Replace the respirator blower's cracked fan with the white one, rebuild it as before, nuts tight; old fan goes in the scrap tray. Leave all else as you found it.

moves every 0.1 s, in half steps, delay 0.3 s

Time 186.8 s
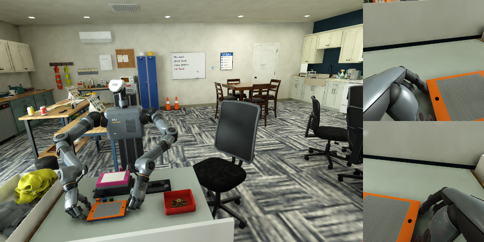C516 R374669442552585505498507400027t516517623i526576625m506544575r487540567e303613541 L426671452448585491473494596028t516484624i526423625m506456575r487460567e478618564

L493498506i500501499
R506498507 L491498505
L491498505
R507500505 Lt502500500
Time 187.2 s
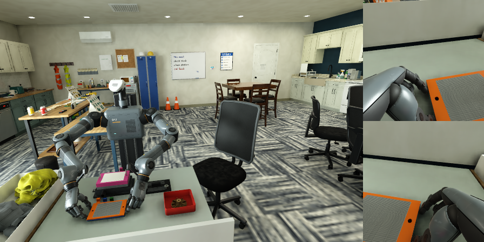C516 R374669443552585505498507400027t516517624i526576625m506544575r487540567e302613541 L426671453448585491473494596028t516484624i526423625m506456575r487460567e479618565

Rt502498500
hold
R506500502
Rt503498500 Lt503500500
Li500502501
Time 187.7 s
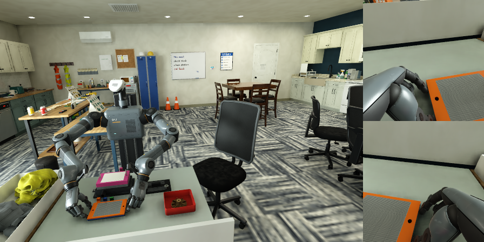C516 R374669444552585505498507400027t516516624i526576625m506544575r487540567e301613541 L426671453448585491473494596028t516484623i526423624m506456575r487460567e480618565

R506498500 L492496499
R507498499 L493496495
R509498495t503499500 L493498491
R508500490i500501500 L494498489t503499500
R508500490 L493498491
R508500492 L493498491
R502498494 L498498495
